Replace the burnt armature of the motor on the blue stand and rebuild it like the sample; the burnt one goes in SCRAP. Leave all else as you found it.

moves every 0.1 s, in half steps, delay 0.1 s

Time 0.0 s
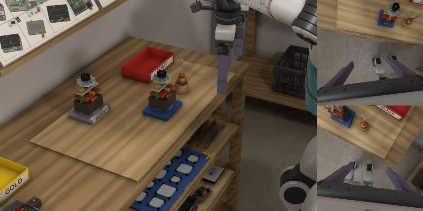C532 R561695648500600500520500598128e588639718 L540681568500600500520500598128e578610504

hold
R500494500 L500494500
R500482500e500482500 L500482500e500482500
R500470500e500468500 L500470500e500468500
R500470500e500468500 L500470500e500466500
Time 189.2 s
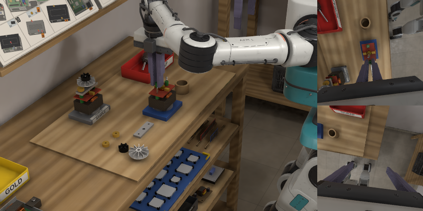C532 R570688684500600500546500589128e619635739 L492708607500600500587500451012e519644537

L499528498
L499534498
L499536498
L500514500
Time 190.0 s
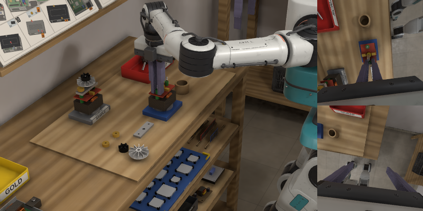C532 R569688684500600500546500589128e619635739 L492714607500600500587500451012e518646537

L500498500e502492496
hold
hold
hold
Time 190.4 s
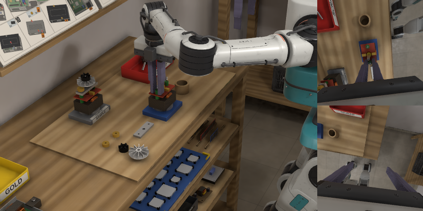C532 R570688684500600500546500589128e619635739 L492713607500600500587500451026e519645537

hold
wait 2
L500486500
L500468500
L499444503
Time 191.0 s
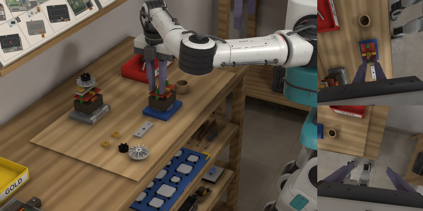C532 R569688684500600500546500589128e619635739 L492710607500600500587500451026e519644537

L500428500
L499426498500492500500
L497436495500480500540
L490462478500468500540e506480491
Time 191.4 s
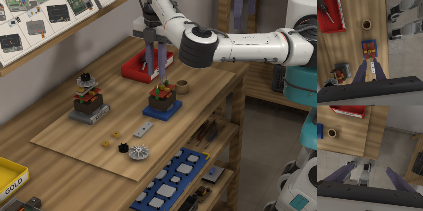C532 R570688684500600500546500589128e619635739 L492695607500600500590500457026e519639537

L479488457500454500540e512490471
L467510435500436500540
L463528426500420500540
L468546433500412500523
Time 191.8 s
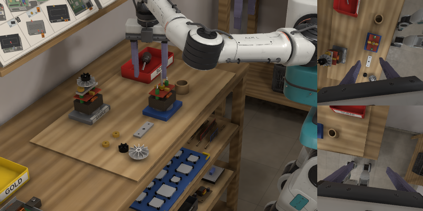C532 R570688684500600500546500589128e619635739 L486696594500600500600500503092e522640529

L474562445500410500500
L480582463500410500500e509522477
L487596477500414500500
L493592490500424500500
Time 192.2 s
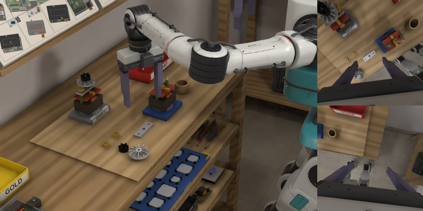C532 R570688684500600500546500589128e619635739 L481713585500600500575500566095e525645523

L499582498500438500500
L500560500500460500500
L501538502500480500500
L500518500
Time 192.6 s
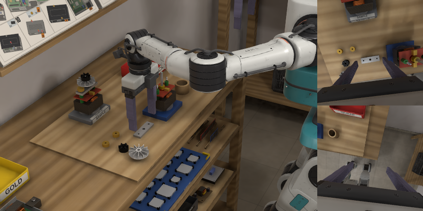C532 R569688684500600500546500589128e619635739 L481727585500600500550500587095e524650524

hold
hold
hold
hold
L502512499
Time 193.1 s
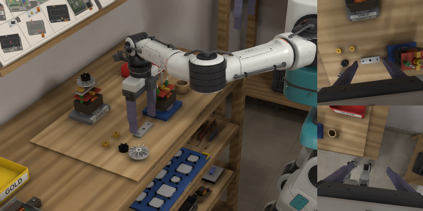C532 R569688684500600500546500589128e619635739 L481728585500600500550500587095e524650524

L502526499
L502530499
L500524500
L500514500
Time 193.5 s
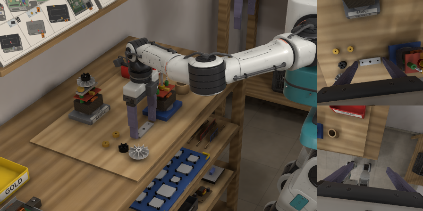C532 R569688684500600500546500589128e619635739 L481733584500600500550500587095e524652524

hold
hold
L501500502500500500476
hold
L500500500
